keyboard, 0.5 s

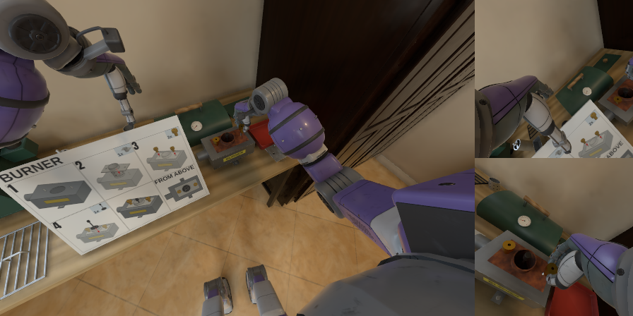R 21 450 451, 0 100 0, -46 0 89, 17, tips 15 31 124, 24 64 126, 6 63 125, -10 42 56. L -248 247 325, 0 100 0, 25 0 -97, 96, tips 15 12 123, 21 -106 124, 4 -106 125, -13 -107 122. Base. Head -14 56. Camera 580, 0 83 56, 100 0 0

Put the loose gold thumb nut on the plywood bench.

R> d30 f19 s91 x15 thumb 1 6 -2 index 0 -2 -1 middle -1 -2 -1 ring 0 1 0
